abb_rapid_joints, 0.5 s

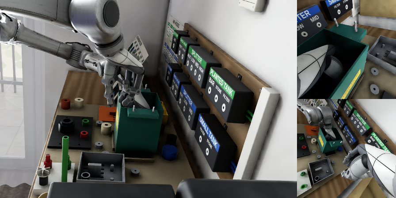R joints 132 85 -120 124 107 -46 21, 571 -270 312, -7 -4 -100, 82 57 -8, 22, tips 15 31 135, 25 70 136, 7 69 136, -11 44 71. L joints 62 32 -55 101 62 -74 50, 644 -30 86, -30 -16 -94, -85 49 19, 30, tips 15 -28 134, 26 -74 135, 7 -75 135, -11 -47 60. Torso joints 657. Base. Camera 516 -941 623, 18 90 -40, 98 -13 14
T_ROB_R: MoveAbsJ [131.6,85.4,-119.6,123.8,106.8,-45.8,21.3], vmax, fine, tool0;
T_ROB_R: g_MoveTo 22.3;
T_ROB_R: Set_thumb [15.3,31.1,134.7];
T_ROB_R: Set_index [25.3,69.9,135.7];
T_ROB_R: Set_middle [7.1,69.4,135.7];
T_ROB_R: Set_ring [-11.2,43.8,71.1];
T_ROB_L: MoveAbsJ [61.8,31.6,-54.6,100.7,62.0,-73.9,50.4], vmax, fine, tool0;
T_ROB_L: g_MoveTo 30.1;
T_ROB_L: Set_thumb [14.9,-28.1,134.2];
T_ROB_L: Set_index [25.8,-73.9,135.3];
T_ROB_L: Set_middle [6.5,-75.1,135.5];
T_ROB_L: Set_ring [-11.2,-46.5,59.9];
Set_torso [656.6];
Set_base [0.0,0.0,0.0];

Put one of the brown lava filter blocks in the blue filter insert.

T_ROB_R: Set_thumb [15.8,31.1,134.7];
T_ROB_R: Set_index [25.1,70.2,135.7];
T_ROB_R: Set_middle [7.6,69.7,135.4];
T_ROB_R: Set_ring [-11.2,44.2,70.5];
T_ROB_L: MoveAbsJ [61.2,31.4,-54.9,100.4,61.4,-73.3,50.2], vmax, fine, tool0;
T_ROB_L: g_MoveTo 15.6;
T_ROB_L: Set_thumb [13.9,-44.1,130.2];
T_ROB_L: Set_index [24.7,-66.3,133.4];
T_ROB_L: Set_middle [6.4,-67.0,132.9];
T_ROB_L: Set_ring [-11.2,-46.5,60.2];
